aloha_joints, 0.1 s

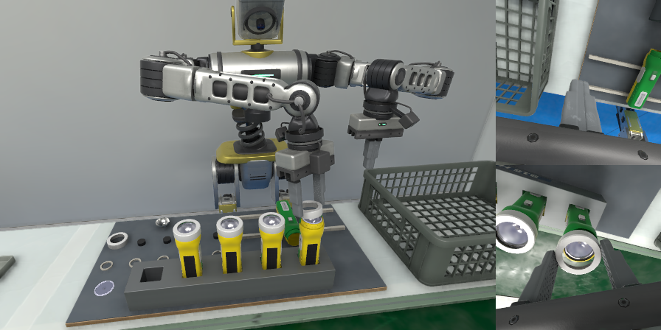R joints 97 8 -98 75 93 -77 -142, 509 32 204, 15 9 -98, -50 87 1, 51. L joints 82 58 -74 119 -89 100 -119, 378 225 219, 0 0 -100, -1 -100 0, 0. Torso joints 462. Base. Camera 957 -138 520, -89 10 -44, 12 99 -2
[1.430, 1.005, -1.295, 2.085, -1.560, 1.747, -2.080, 0.00, 1.698, 0.137, -1.715, 1.316, 1.622, -1.336, -2.483, 0.47, 0.462, 0.000, 0.000, 0.000]

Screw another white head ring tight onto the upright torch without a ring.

[1.429, 1.005, -1.295, 2.085, -1.559, 1.746, -2.081, 0.00, 1.691, 0.129, -1.713, 1.304, 1.610, -1.325, -2.517, 0.45, 0.462, 0.000, 0.000, 0.000]
